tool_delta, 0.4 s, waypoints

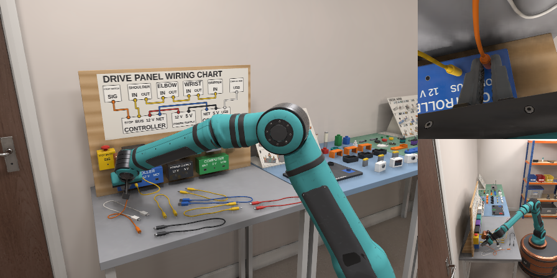R -363 459 1077, -32 66 68, -90 1 -43, 11. Camera 517, -1 24 97, 100 4 0

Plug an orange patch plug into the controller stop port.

R500499501499501500490
